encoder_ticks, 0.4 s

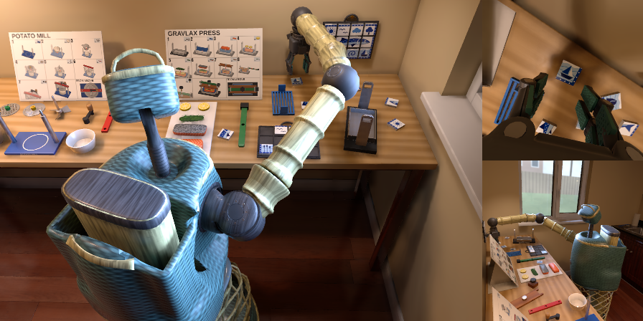R joints 117 22 63 63 -60 -88 0, 932 -142 90, -2 0 -100, 55 -83 -1, 62. Torso joints 428. Base. Camera -516 -502 997, 64 29 -71, 38 -92 -4
3376,2297,2761,2760,1363,1042,2053,62,428,0,0,2048

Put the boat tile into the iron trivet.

3351,2275,2743,2725,1365,1074,2115,62,428,0,0,2048
